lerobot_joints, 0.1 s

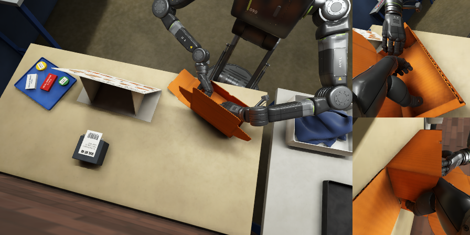R joints 48 44 -81 116 2 -40 -4, 459 -65 832, 78 -8 -62, 10 100 0, 2, tips 14 37 124, 21 54 126, 6 53 125, -12 51 121, -27 52 108. L joints 61 38 -71 89 96 -66 -56, 445 97 840, 0 0 -100, 12 99 0, 73, tips 15 -3 125, 21 -90 125, 4 -90 125, -12 -91 121, -27 -92 108. Torso joints 304. Base. Camera 866 85 1818, -26 -19 -95, -54 84 -2
{"right_j1.pos": 47.5, "right_j2.pos": 43.8, "right_j3.pos": -81.5, "right_j4.pos": 116.5, "right_j5.pos": 2.2, "right_j6.pos": -39.7, "right_j7.pos": -4.1, "right_grip.pos": 2, "right_thumb_x.pos": 14.3, "right_thumb_y.pos": 36.9, "right_thumb_z.pos": 123.9, "right_index_x.pos": 21.4, "right_index_y.pos": 54.2, "right_index_z.pos": 125.6, "right_middle_x.pos": 5.6, "right_middle_y.pos": 52.7, "right_middle_z.pos": 124.5, "right_ring_x.pos": -12.2, "right_ring_y.pos": 51.3, "right_ring_z.pos": 120.6, "right_little_x.pos": -26.8, "right_little_y.pos": 52.2, "right_little_z.pos": 108.5, "left_j1.pos": 60.9, "left_j2.pos": 38.0, "left_j3.pos": -70.9, "left_j4.pos": 89.4, "left_j5.pos": 96.1, "left_j6.pos": -65.6, "left_j7.pos": -56.1, "left_grip.pos": 76, "left_thumb_x.pos": 14.9, "left_thumb_y.pos": -2.8, "left_thumb_z.pos": 124.6, "left_index_x.pos": 21.2, "left_index_y.pos": -90.3, "left_index_z.pos": 125.4, "left_middle_x.pos": 3.9, "left_middle_y.pos": -90.4, "left_middle_z.pos": 125.2, "left_ring_x.pos": -12.4, "left_ring_y.pos": -90.9, "left_ring_z.pos": 121.3, "left_little_x.pos": -27.1, "left_little_y.pos": -91.5, "left_little_z.pos": 107.7, "t1.pos": 303.8, "forward.pos": 0.0, "left.pos": 0.0, "turn_left.pos": 0.0}

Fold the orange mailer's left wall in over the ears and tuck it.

{"right_j1.pos": 46.7, "right_j2.pos": 43.9, "right_j3.pos": -81.2, "right_j4.pos": 116.1, "right_j5.pos": 0.7, "right_j6.pos": -39.1, "right_j7.pos": -3.9, "right_grip.pos": 8, "right_thumb_x.pos": 13.8, "right_thumb_y.pos": 32.4, "right_thumb_z.pos": 123.9, "right_index_x.pos": 20.9, "right_index_y.pos": 59.2, "right_index_z.pos": 125.6, "right_middle_x.pos": 5.6, "right_middle_y.pos": 57.7, "right_middle_z.pos": 124.5, "right_ring_x.pos": -12.2, "right_ring_y.pos": 57.3, "right_ring_z.pos": 120.6, "right_little_x.pos": -27.3, "right_little_y.pos": 57.7, "right_little_z.pos": 108.5, "left_j1.pos": 58.4, "left_j2.pos": 37.0, "left_j3.pos": -71.4, "left_j4.pos": 87.2, "left_j5.pos": 94.9, "left_j6.pos": -63.6, "left_j7.pos": -58.4, "left_grip.pos": 75, "left_thumb_x.pos": 15.0, "left_thumb_y.pos": -2.6, "left_thumb_z.pos": 124.5, "left_index_x.pos": 21.2, "left_index_y.pos": -90.5, "left_index_z.pos": 125.4, "left_middle_x.pos": 3.9, "left_middle_y.pos": -90.5, "left_middle_z.pos": 125.2, "left_ring_x.pos": -12.4, "left_ring_y.pos": -91.1, "left_ring_z.pos": 121.3, "left_little_x.pos": -27.2, "left_little_y.pos": -91.7, "left_little_z.pos": 107.7, "t1.pos": 303.8, "forward.pos": 0.0, "left.pos": 0.1, "turn_left.pos": 0.0}
